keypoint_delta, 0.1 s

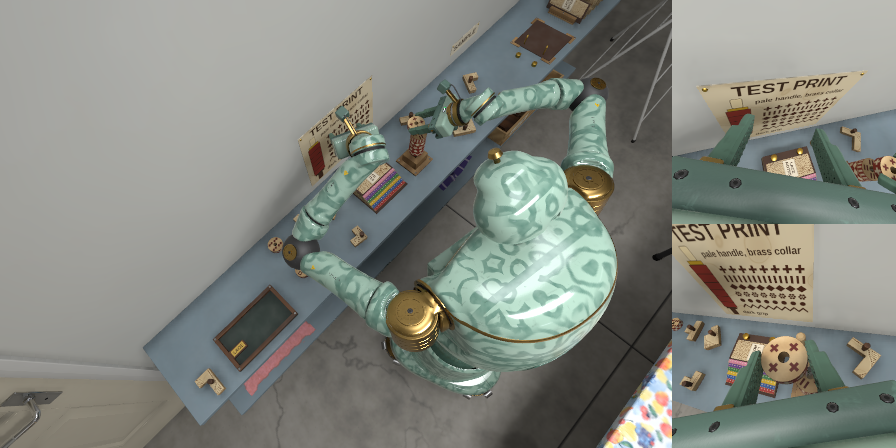R 152 943 704, -71 64 30, 39 0 92, 48. L -49 853 619, -28 63 73, 93 0 36, 67. Base. Camera 1182, -8 92 39, 100 9 0

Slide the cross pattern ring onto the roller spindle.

R514505517504500508500500495 L500500500 B500500500
